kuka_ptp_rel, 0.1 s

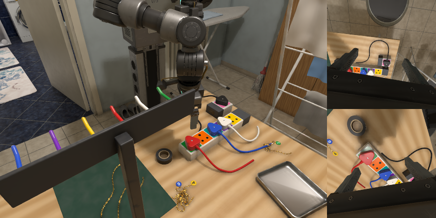R joints 104 18 -118 71 -71 31 71, 604 -199 168, -13 12 -98, -94 30 16, 110. L joints 135 0 -96 124 -57 33 -139, 317 -5 329, 0 0 -100, 0 100 0, 110. Torso joints 699. Camera 1051 -551 618, -69 39 -61, 51 86 -2

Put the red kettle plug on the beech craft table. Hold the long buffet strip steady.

R: PTP_REL {A1 0.51, A2 -1.07, A3 -0.84, A4 -1.72, A5 -0.34, A6 -0.59, A7 -0.85}
